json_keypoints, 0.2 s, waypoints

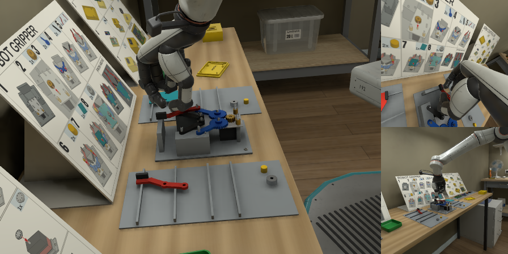R 712 -21 874, -3 6 -100, 37 -93 -7, 4, tips 24 49 155, 25 85 157, 9 63 104, -14 57 94, -31 56 84. Camera 914 695 1255, -28 -82 -50, -93 36 -9
{"arm": {"points": [715.7, -28.9, 994.2, 708.0, -10.0, 875.3, 717.0, -32.4, 873.6], "thumb": [24.1, 48.6, 154.8], "index": [25.4, 85.5, 156.7], "middle": [8.9, 62.8, 103.6], "ring": [-13.7, 57.0, 93.7], "little": [-30.6, 55.5, 84.2]}}

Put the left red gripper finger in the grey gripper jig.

{"arm": {"points": [728.3, -7.0, 1001.3, 717.3, 8.5, 882.2, 731.5, -10.8, 880.8], "index": [25.3, 85.1, 156.6], "middle": [8.9, 61.9, 105.2], "ring": [-13.8, 57.0, 94.0], "little": [-30.4, 55.5, 84.2]}}
